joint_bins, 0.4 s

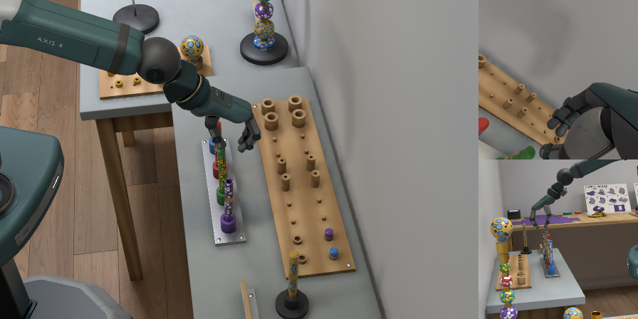R joints -15 -1 114 30 0, 528 137 174, 0 0 -100, 97 25 0, 20, tips 15 29 124, 24 65 125, 6 65 125. Torso joints 491. Base. Camera 835 -831 1210, -20 65 -73, 96 27 -2

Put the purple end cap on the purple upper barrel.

139 173 92 119 128 56 128 128 128 128 128 128 128 128 128 128 128 128 128
